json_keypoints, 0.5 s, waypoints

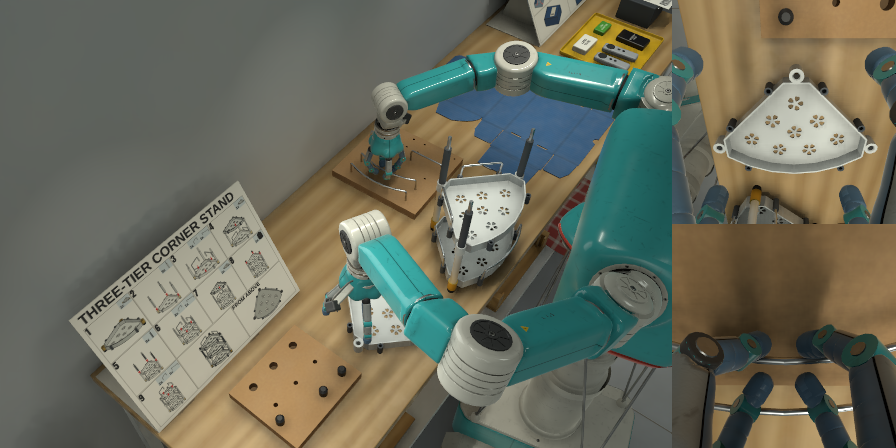R 592 -115 62, 0 0 -100, -56 83 0, 26, tips 0 -20 124, 20 0 123, 0 20 123, -19 0 123. L 449 355 198, -1 1 -100, 85 52 0, 120, tips 0 67 123, 67 0 124, 0 -66 123, -66 0 123. Camera 205 987 1268, 27 -57 -77, -91 -42 0
{"right": {"points": [591.7, -114.8, 182.1, 604.7, -133.7, 62.1, 578.9, -95.6, 62.1], "thumb": [0.0, -19.8, 123.6], "index": [19.5, 0.0, 123.2], "middle": [0.0, 19.5, 123.2], "ring": [-19.2, 0.0, 123.1]}, "left": {"points": [449.9, 353.9, 317.9, 508.6, 391.0, 197.6, 389.1, 318.2, 198.2], "thumb": [0.0, 66.8, 123.4], "index": [66.8, 0.0, 123.6], "middle": [0.0, -66.5, 123.2], "ring": [-66.3, 0.0, 123.2]}}

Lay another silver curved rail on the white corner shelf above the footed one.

{"right": {"points": [591.7, -114.8, 182.3, 601.0, -128.3, 62.3, 582.7, -101.1, 62.3], "thumb": [0.0, -11.4, 123.7], "index": [12.4, 0.0, 123.4], "middle": [0.0, 12.5, 123.4], "ring": [-12.6, 0.0, 123.2]}, "left": {"points": [449.6, 354.0, 318.0, 508.2, 391.0, 197.7, 389.0, 318.3, 198.3], "thumb": [0.0, 66.1, 123.4], "index": [67.1, 0.0, 123.5], "middle": [0.0, -67.0, 123.7], "ring": [-66.2, 0.0, 122.9]}}
